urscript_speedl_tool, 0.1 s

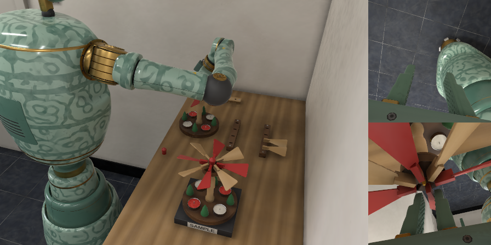R 38 652 1133, -48 86 15, -34 -2 -94, 16. L -697 832 1257, 0 100 0, 97 0 -25, 44. Base. Camera 1631, 0 59 81, 100 0 0

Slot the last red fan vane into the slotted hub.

speedl(in_tool([0.000, 0.000, 0.000, 0.00, 0.00, 0.00]), a=5) # right
rq_move(207) # right
speedl(in_tool([0.000, 0.000, 0.000, 0.00, 0.00, 0.00]), a=5) # left
rq_move(154) # left
set_base([0.000, 0.000, 0.00])
